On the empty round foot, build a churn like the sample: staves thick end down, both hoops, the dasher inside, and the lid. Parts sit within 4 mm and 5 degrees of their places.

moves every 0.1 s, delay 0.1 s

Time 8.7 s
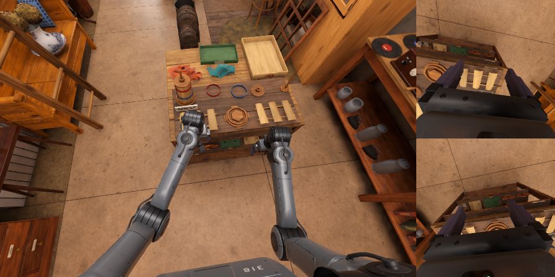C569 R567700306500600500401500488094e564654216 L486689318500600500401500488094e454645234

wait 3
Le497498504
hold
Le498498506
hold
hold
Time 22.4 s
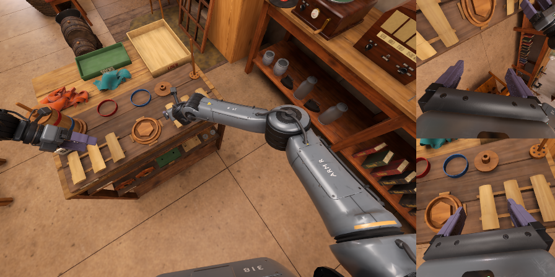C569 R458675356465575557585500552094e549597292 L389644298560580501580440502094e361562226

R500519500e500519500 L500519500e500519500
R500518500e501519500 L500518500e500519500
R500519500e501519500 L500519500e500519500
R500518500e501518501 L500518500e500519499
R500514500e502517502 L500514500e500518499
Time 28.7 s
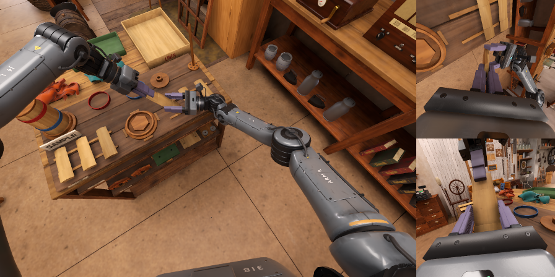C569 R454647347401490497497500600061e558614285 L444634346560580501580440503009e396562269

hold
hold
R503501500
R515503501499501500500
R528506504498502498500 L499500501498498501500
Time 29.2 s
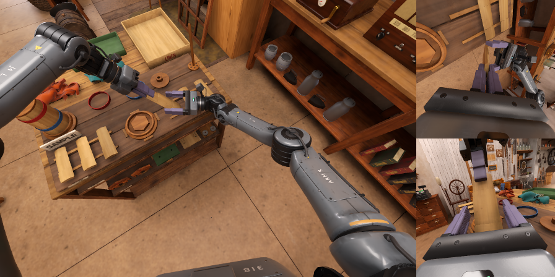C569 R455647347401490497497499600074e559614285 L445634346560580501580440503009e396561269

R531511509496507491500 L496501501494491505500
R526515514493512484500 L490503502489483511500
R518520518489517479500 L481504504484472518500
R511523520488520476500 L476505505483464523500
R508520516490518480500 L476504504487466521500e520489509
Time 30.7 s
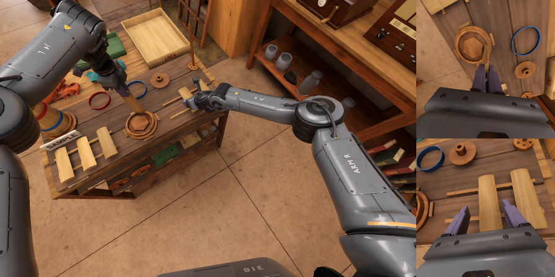C569 R478673369462573557584502555074e566591295 L415639352500600502499498600009e415557277

hold
hold
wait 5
L500501500
R500501500 L501503499
R499503502 L502504498
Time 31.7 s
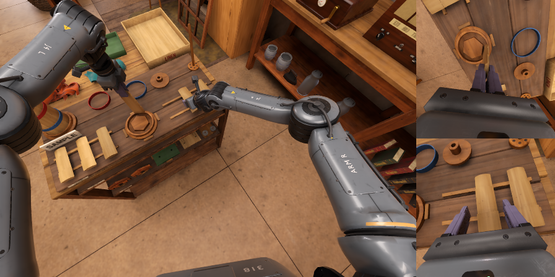C569 R479674369465574557585500552074e563591295 L414640352500600501498499600009e416558278

R497507504 L502505497501499499500
R495512507 L501505498
R494515510 L499506499500500500500
R493516511 L500508500
R494515510 L500509500
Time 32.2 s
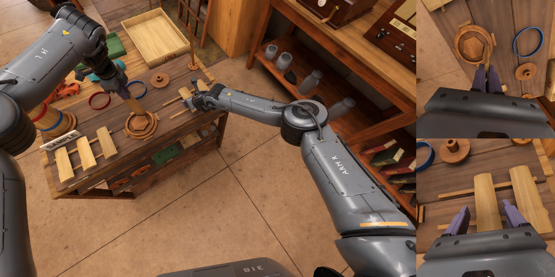C569 R477679373465574557585500552074e558594294 L415643351501600502497498600009e413559277

R496510506 L500508500
R498505504500501500468 L500506500500500500525
hold
hold
R500500500
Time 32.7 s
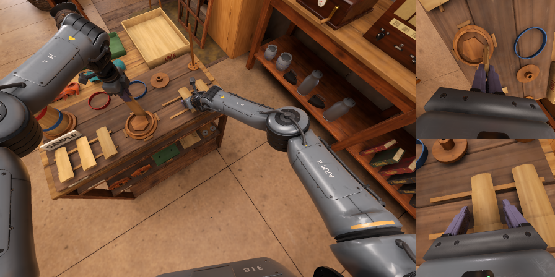C569 R475684376465574557586500552074e550598291 L415646351500600502497498600009e413561277

hold
L500500500
R500499500 L500498500
R500493500 L500484500
R499485499500499500500 L501471500500502499500
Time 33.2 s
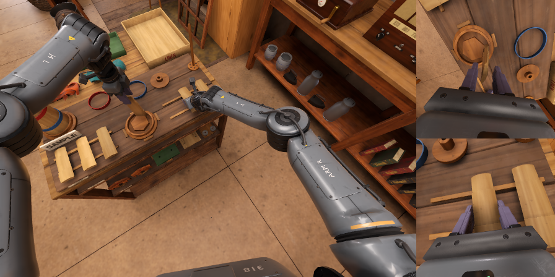C569 R475683376465574557586500552053e550598291 L415646351500600502498498600034e413560277

R497474497501495503500 L505473500501510496500
R493468493502491507500 L511481498501521492500
R488470486504483512500 L518488496503533487500
R482474479506476518500 L523491496507542484500
R479477474508473522500 L524491495510545483500
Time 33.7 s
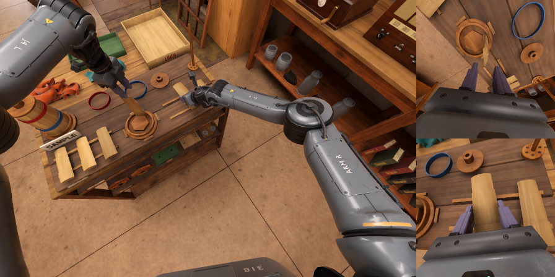C569 R471670372450568553576506564053e563592294 L420634350513599502528494596034e409553274

R479477472510473523500 L524491495513546482500
R480476472512473524500 L524491495517545482500
R481475472513474525500 L524490496520542482500
R481476472513476527500 L520490496520536484500
R483477473513477526500 L516492496517529487500
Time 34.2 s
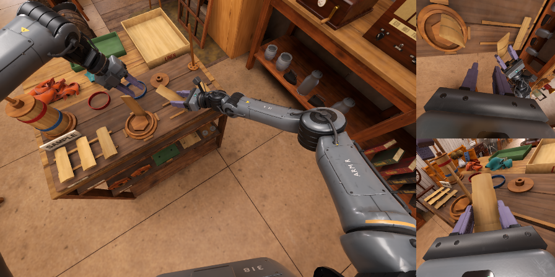C569 R460656358407528526530513594053e573601291 L434629347548588502582455536034e398552269

R487481477511482522500 L510496498511517492500
R491485482508487517500 L504498500505507496500
R496492489505493510500 L502499500502502498500
R499498496502497504500
L500501500500500500500
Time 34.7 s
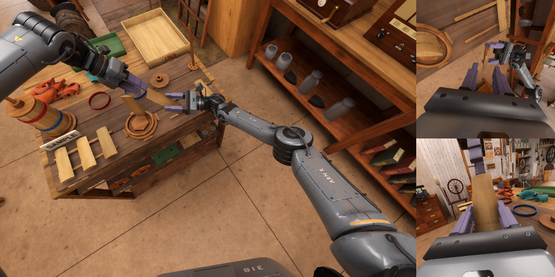C569 R454647347400491498498500600053e559613285 L439626346560580501580440502034e394553267

hold
hold
hold
hold
L504504500
L508509500
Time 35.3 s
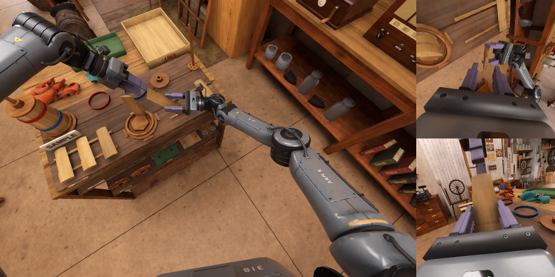C569 R454647347401490497497500600053e558614285 L439627346560580502580440502034e394553267

L512515499
L513517499500499500500
L510513500
R499499500500500501500 L506508500500500500466
hold
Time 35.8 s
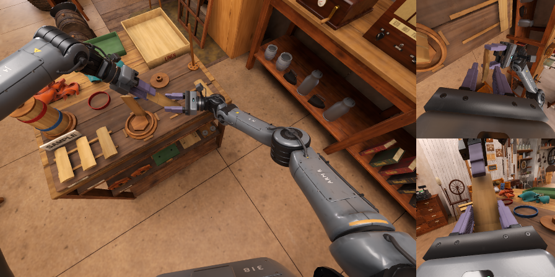C569 R454647347401490497497500600053e558614285 L444634346560580502580440502034e395557268

hold
hold
L500500500
hold
R500500500500500500521
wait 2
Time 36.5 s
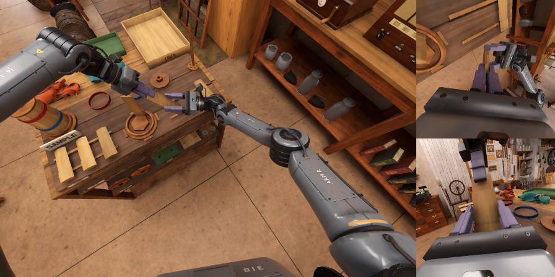C569 R454647347401489497497500600053e557614284 L445634346560580502580440502009e395558268

hold
L500500500
hold
R503501500
R516503502500501499500
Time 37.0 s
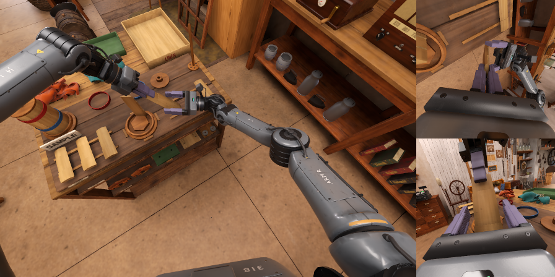C569 R454647347401489497497500600074e558614284 L445635346560580502580440502009e395558268

R530505505499502497500 L499500500500499501500
R538511513496507491500 L497502500497495505500
R538517520492512484500 L492503500494491511500
R535521527489517479500 L485506501492486519500e517482507
R531524532488521476500 L479508501491482524500
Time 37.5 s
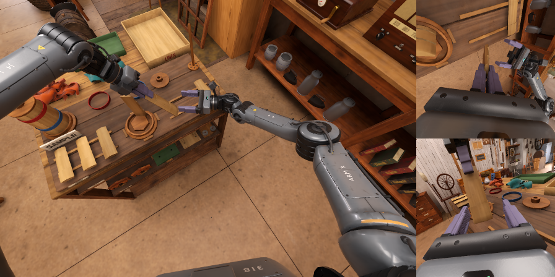C569 R471653353401508512512508599074e575608287 L442636346549587502586451514009e396556269

R530526533488523475500 L476508501492480526500
R532526533488525475500 L475507500493480526500
R533524533488526476500 L478505500496483522500
R533523533490527477500 L483504500498487515500
R531522530492527478500 L489503500499493508500
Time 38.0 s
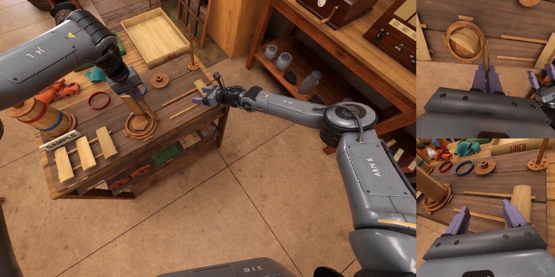C569 R489667372430555545561513578074e585593291 L430640346506600501587494549009e409549274

R528519527493525481500 L495502500
R520513519495518487500 L498501500500500501500
R511506511498510492500
R505503504499505496500
hold
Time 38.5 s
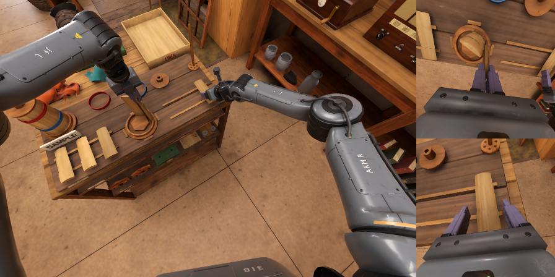C569 R501674382464574557585500553074e575589294 L428641346501600501585499552009e412549275

hold
hold
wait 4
L499500499
L497501498
R498503502 L495502498
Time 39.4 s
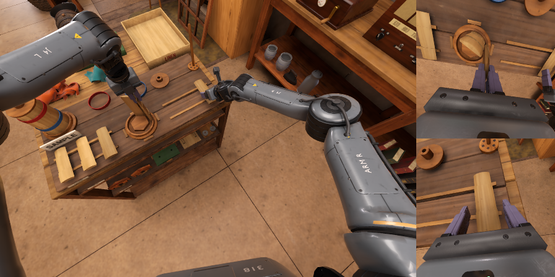C569 R501675382465574557585500552074e574589294 L427641346501600501585499552009e412549275

R497506505 L494503497
R494511508 L495504498
R492514511 L498505499
R492515512 L499507500
R493514511 L500509500
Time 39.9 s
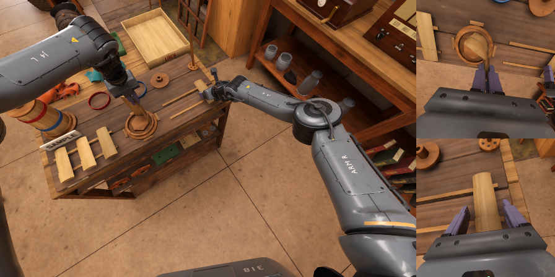C569 R498680386465574557585500552074e566593294 L425643345501600501585498552009e410550274

R495510507 L500508500e498509501
R497505504500500500468 L500506500500500500525e498509501
hold
R500500501
hold
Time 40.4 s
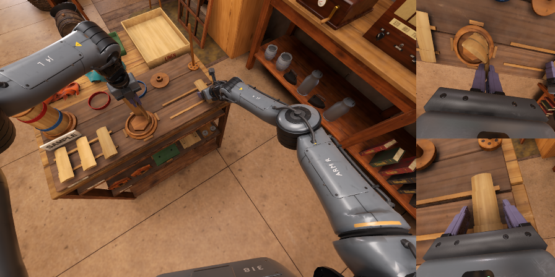C569 R496684389465574557585500552072e557597293 L425646345501600501585499552009e409554275

hold
hold
R500499500 L500497500
R500493500 L500484500
R499485499 L501472500500501499500
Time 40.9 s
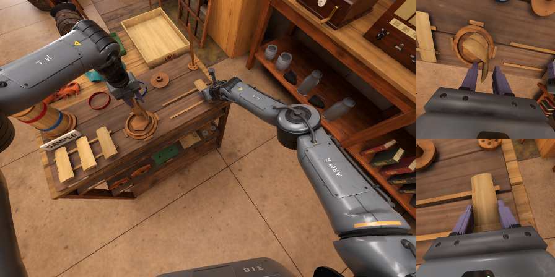C569 R496683389465574557585500552053e557597293 L425645345501600501585499552034e409553275

R494475496501496503500 L503473501500504495500
R487467489502490507500 L507481501501507491500
R476469478504483512500e533487503 L511487501502511486500
R465474468506476518500 L514490501503515482500
R460477462508473522500 L515491501504517480500
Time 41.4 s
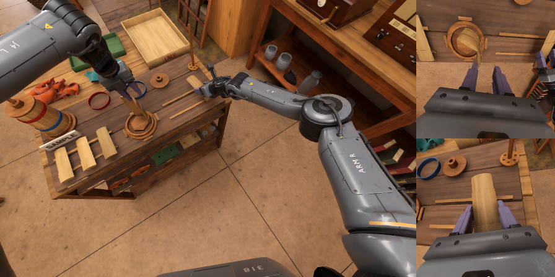C569 R488669382445565552573508568053e570590295 L429633345519598502590482539034e405548271

R460477460510472523500 L515491501506517479500
R460476460512473524500 L515490502507516480500
R460475460512474526500 L513490501507514481500
R462475459513475527500 L511492501507511484500
R464476460513478526500 L507494501505507489500
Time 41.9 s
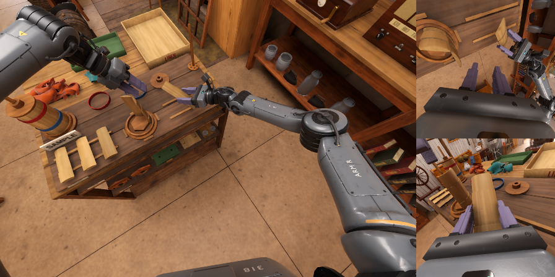C569 R466655360405522521525513596053e575600291 L437628346554584501584446508034e397552268

R471481466511482522500 L504497500503504494500
R479486475508487517500
R489492486505493510500
R496498494502498504500
R500500499
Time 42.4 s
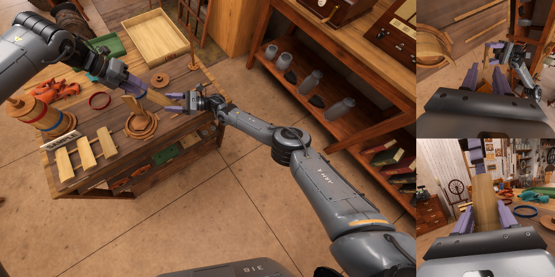C569 R454647347401490498498500600053e558613285 L438627346560580501580440502034e395554267

hold
hold
hold
hold
L503504500
L507508500
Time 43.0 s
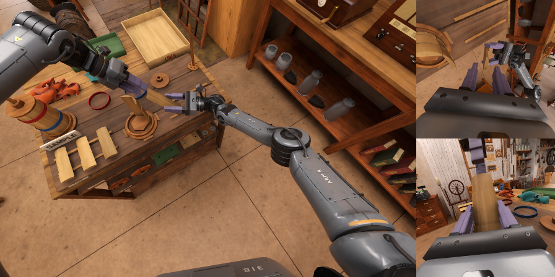C569 R454647346401490498498500600053e558614285 L439627346560580501580440502034e394554267

L512514500
L514518499
L510514499
L506507500500500500466
hold
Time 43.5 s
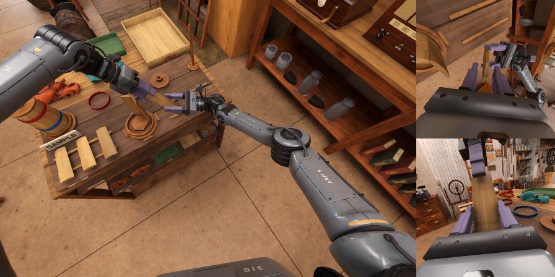C569 R454647346401490498498500600053e558614285 L444634346560580501580440502034e395558268

L500501500
hold
hold
hold
hold
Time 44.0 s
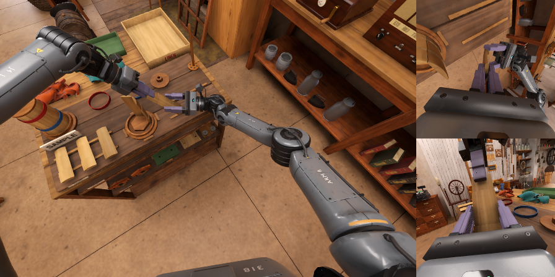C569 R454647346401490498498500600053e558614285 L445635346560580501580440501010e395559268

hold
R501500500500500500521
hold
hold
hold
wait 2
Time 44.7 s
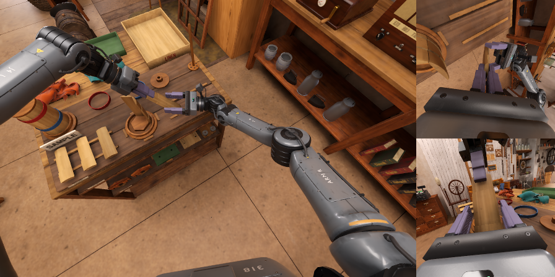C569 R454647347401490498498500600071e558614285 L444635346560580501580440502009e395559268

R502500500
R514501501
R527503501500499500500 L500500499500501501500
R530503498498498498500 L497502497502504506500
R525502493496496495500 L492503493505508512500
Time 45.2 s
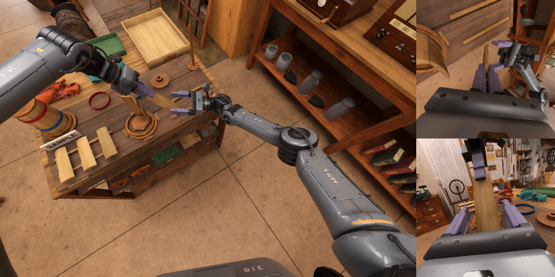C569 R462648347401490497497500600074e564614285 L444635345558581501581442500009e395559268

R517499484490492487500 L484506488507514519500
R512498474484488478500 L479508484507518525500
R514497469480487471500 L477508482506521527500
R517497465478487466500 L475508480504521526500e510484501
R518497462479490463500 L478506482502517521500e505494501
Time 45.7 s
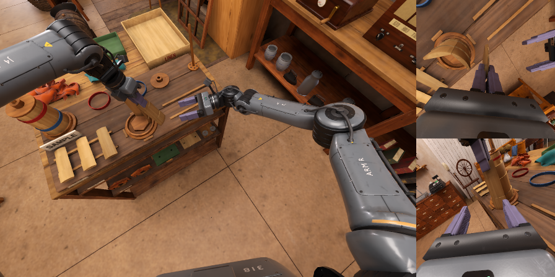C569 R471647334405523477485531594074e580595292 L434639337520598500592481467009e399547268

R518496462481492461500 L483504486500512515500e503497501
R519496464482494460500 L491502492500507508500e501498500
R520495465485497459500 L496501496e499499499
R520494466488499460500 L498500498e499499499
R519493470491500463500
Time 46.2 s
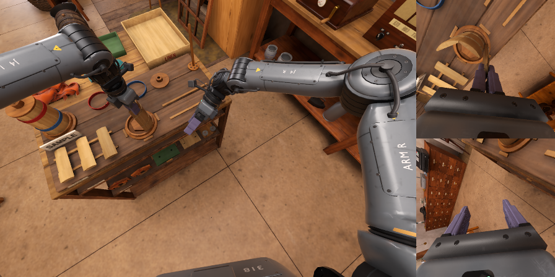C569 R482645314444568453514564576074e576562296 L427640332501600499588499452009e400545268

R514495478495501472500
R508497487497501483500
R504499494498500492500
R500499499500499497500
hold
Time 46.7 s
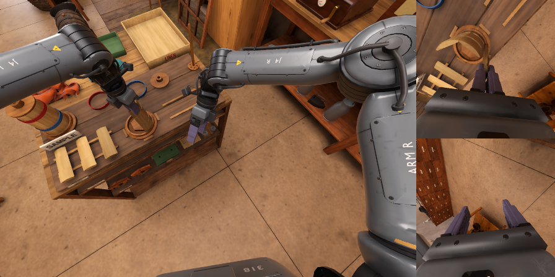C569 R487643305471580448538560570074e563548295 L427640332501600499588498452009e400544268

hold
hold
R500500499
L499501500
L497501501
L495502502
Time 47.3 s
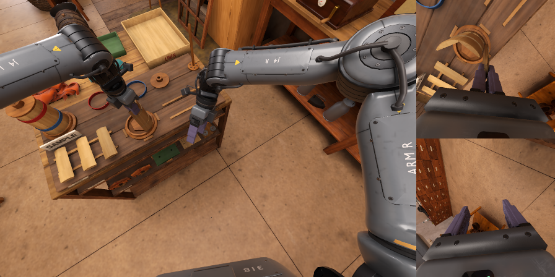C569 R487643305471580448538560571074e563548295 L427641332501600499588498452009e400544268

L494502503
L494503503
L497504502
L499506501
L500509500
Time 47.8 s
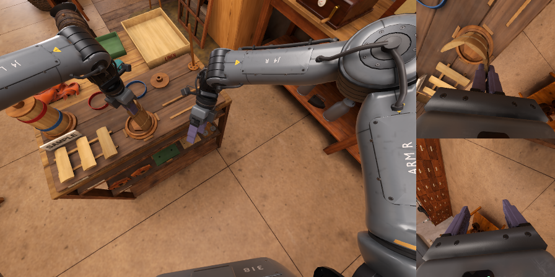C569 R487643305471580448538560571074e563548295 L425643333501600499588498452009e400546268

L500509500e497510501
L500507500e496511501
L500504500
hold
hold
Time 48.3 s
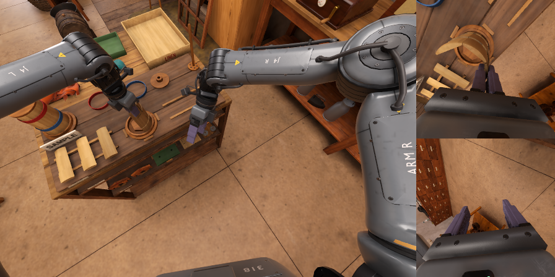C569 R487643305471580448538560571074e563548295 L425646333501600499588498452009e399550269

hold
L500500500501500500525
hold
hold
hold
hold
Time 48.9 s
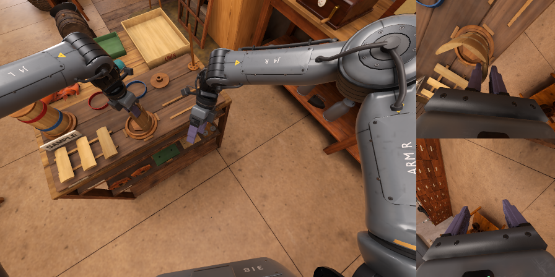C569 R487643305471580448538560571074e562548295 L425646333501600500588499452028e399550269

hold
L500492500
L500476500
L494471497501497501500
L484480490504493502500
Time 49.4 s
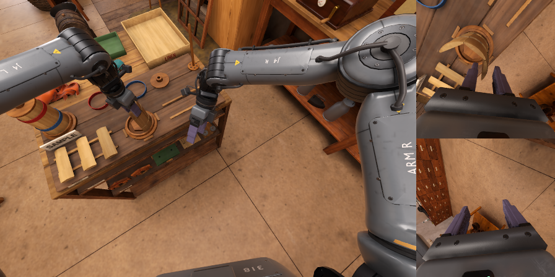C569 R487643305471580448538560571074e562548295 L425641333501600500588499452034e398547268

L470491480508487504500
L455499472512480506500
L446510467516476506540
L444524464519474505500
L446537466521472504500e454538442
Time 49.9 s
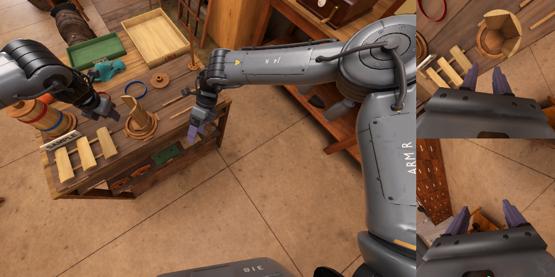C569 R487643305471580448538560571074e563548295 L405638322491598518597513481034e377546249

L452548470522473502500e463549444
L464552479523475501500
L477552490524476499500
L488546497521480498500
L495537500517486499500e500525496
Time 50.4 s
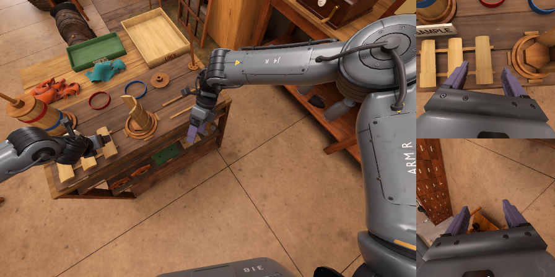C569 R487643305471580448538560571074e563548295 L383663309472583548592510537074e360568224

L498524502511491499500e500520498
L499512501505496499500e500511498
L500504502502499500500e499505499
Le499502500
hold
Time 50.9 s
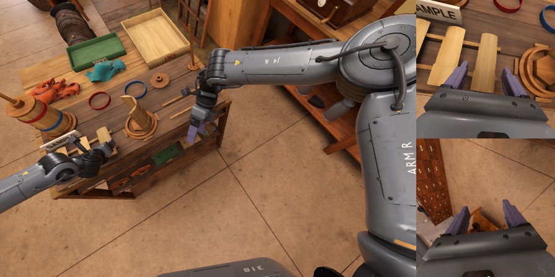C569 R487643305471580448538560571074e562548295 L381674308465574557585500553074e360576222

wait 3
R501500500 L501500501 B500500501
R502500501500501500500 L502500503500501500500 B500500502
R503500501 L503500503 B500500504
R504500500 L504500504500501500500 B500500505
R504500500500501500500 L504500505 B500500505
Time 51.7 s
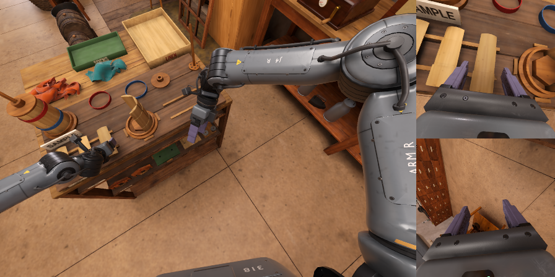C569 R488643305471580448539560570074e563548295 L382675309465574557586500552074e360576223

R505500501500502500500 L505500506500501500500 B500500506
R506500501500502500500 L507500507500502500500 B500500508
R507500501 L507500507500502500500 B500500509
R508500501500502500500 L508500508500502500500 B500500510
R508500501500503500500 L510500509500503500500 B500500511
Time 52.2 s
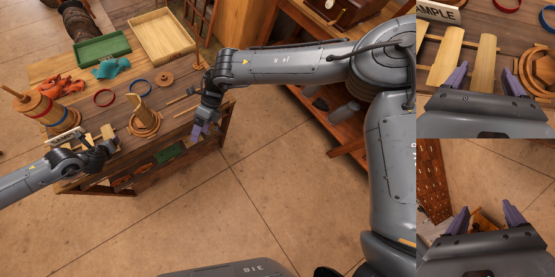C569 R491643306470580449540560569074e567548295 L385675313467574558587500549074e362577227

R509500501500502500500 L511500510500503500500 B500500511
R510500501500502500500 L510500510500502500500 B500500512
R511500501500503500500 L511500512500502500500 B500500514
R512500501500503500500 L513500512500503500500 B500500515
R512500501500503500500 L514500512500504500500 B500500515
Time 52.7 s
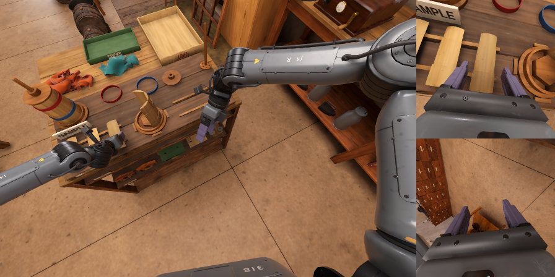C569 R496643306467580450544560567074e573547294 L391675318470574559589500545074e364578233

R513500501500503500500 L514500513500503500500 B500500516
R513500500500503500500 L515500513500503500500e508499516 B500500517
R514500500500504500500 L516500513500504500500 B500500518
R515500500500504500500 L516499514500504500500 B500500519
R515500500500504500500e516495495 L518500514500504500500 B500500519
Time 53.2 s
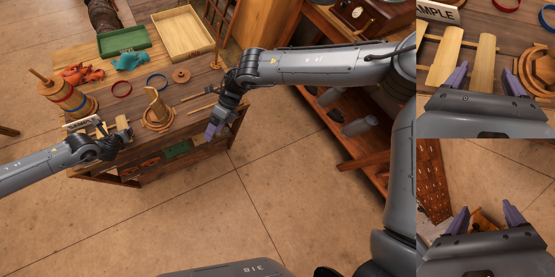C569 R504643306464580453548560564074e582547293 L399674325474574561592500539074e368578240

R516500500499504500500 L519500514500504500500 B500500520
R516500500499504500500 L520500514500504500500 B500500521
R516500499500504500500 L520500514500504500500 B500500521
R517500499500505500500 L521500515500505500500 B500500521
R518500498500505500500 L522500515500505500500 B500500522
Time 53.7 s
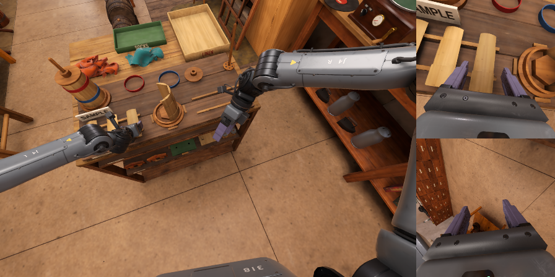C569 R512643306460580455553560560074e591546290 L410675333479574563595500532074e374579248

R518500498500504500500 L522500514500504500500 B500500523
R518500498500504500500 L523500514500504500500 B500500523
R518500497500505500500 L524500514500505500500e513500515 B500500523
R519500497500505500500 L525500513500505499500e514498515 B500500524
R519500497500505500500 L524500513501505500500 B500500524
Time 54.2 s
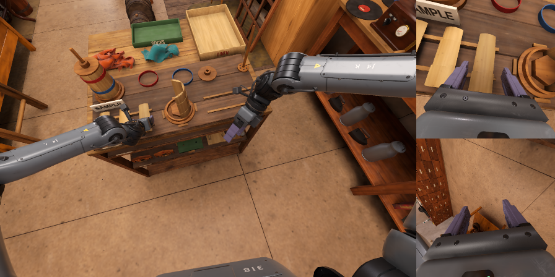C569 R522643305456580459558560555074e602546285 L423675341485575565597501522074e381580256

R518500496500505500500 L525500513500505500500 B500500524
R518500495500505500500 L526500512500505500500 B500500524
R519500496500505500500 L526499512500505500500 B500500524
R519500495500504500500 L526500512500505500500 B500500524
R518500495500504500500 L527500511500505500500 B500500525
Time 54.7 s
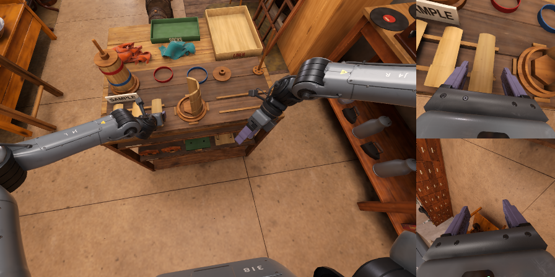C569 R533643302452580464563560549074e613547278 L437675348491574566599500513074e389582264

R518500495500505500500 L527500510500505500500 B500500525
R518500494500505500500 L526499510500505500500 B500500524
R518500493500505500500 L526500510500505500500 B500500524
R517500494500505500500 L526500509500504500500 B500500524
R517500493500505500500e513500484 L526500508500504500500 B500500523
